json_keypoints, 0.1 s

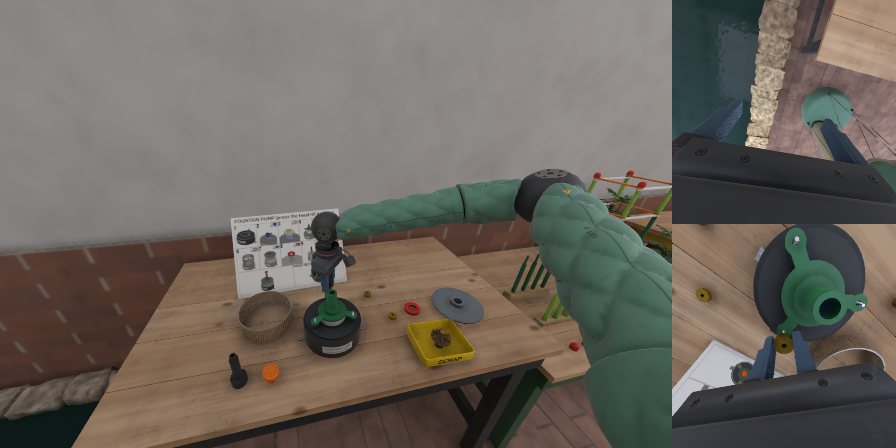R 727 -120 134, 0 -1 -100, -76 65 -1, 24. L 387 578 342, 0 0 -100, 0 -100 0, 110. Base. Camera 149 -16 640, 88 -19 -44, -21 -98 0
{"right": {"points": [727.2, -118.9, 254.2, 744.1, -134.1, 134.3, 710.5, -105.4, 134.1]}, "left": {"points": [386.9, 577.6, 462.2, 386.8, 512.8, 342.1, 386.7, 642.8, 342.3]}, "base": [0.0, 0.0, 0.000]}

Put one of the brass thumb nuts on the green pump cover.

{"right": {"points": [726.8, -119.7, 249.0, 734.5, -127.0, 129.0, 719.2, -113.9, 128.9]}, "left": {"points": [386.8, 577.7, 462.1, 386.7, 512.9, 342.0, 386.7, 642.9, 342.2]}}
